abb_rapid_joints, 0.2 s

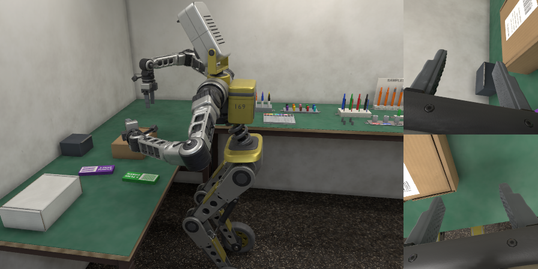R joints 109 39 -100 101 -75 89 -123, 442 -155 958, 0 1 -100, 5 -100 0, 70. L joints -28 73 10 126 -20 24 -3, 399 203 957, 57 -82 -8, -6 5 -100, 60. Torso joints 337. Base. Camera -189 1341 1432, 21 -90 -38, -98 -22 -3
T_ROB_R: MoveAbsJ [108.7,39.4,-100.1,100.8,-75.5,89.0,-122.7], vmax, fine, tool0;
T_ROB_R: g_MoveTo 69.9;
T_ROB_L: MoveAbsJ [-28.0,73.4,10.4,126.2,-20.4,23.6,-3.1], vmax, fine, tool0;
T_ROB_L: g_MoveTo 59.6;
Set_torso [337.4];
Set_base [0.0,0.0,0.0];

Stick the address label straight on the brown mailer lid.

T_ROB_R: MoveAbsJ [110.1,40.6,-101.1,100.8,-74.8,89.4,-124.2], vmax, fine, tool0;
T_ROB_L: MoveAbsJ [-28.0,73.4,10.4,126.2,-20.4,23.6,-3.0], vmax, fine, tool0;
Set_base [-0.1,0.0,0.0];
